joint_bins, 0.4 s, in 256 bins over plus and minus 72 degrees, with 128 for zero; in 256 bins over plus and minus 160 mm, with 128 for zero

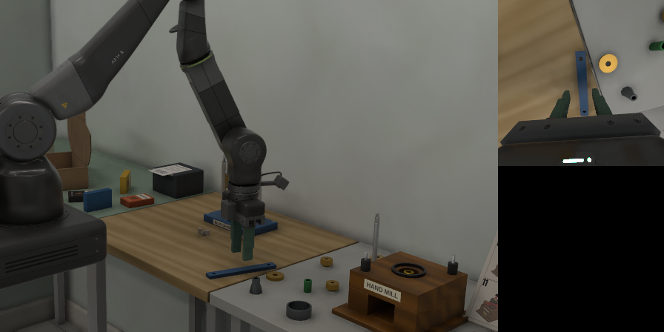R joints 23 54 99 1 26 -9, 434 -232 48, 0 1 -100, -27 -96 -1, 42. Torso joints 456. Base. Camera -674 -1419 658, 66 70 -25, 73 -68 3

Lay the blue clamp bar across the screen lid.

129 131 127 128 126 128 97 128 128 128 128
